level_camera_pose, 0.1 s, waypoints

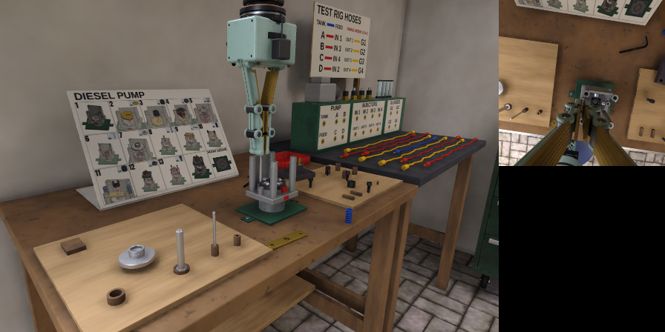R 23 130 660, -1 100 -2, 72 2 69, 3. Camera 283, 0 26 97, 100 -1 0
R506532415499600498572502569003

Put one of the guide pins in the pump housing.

R506535415500600500572500570000
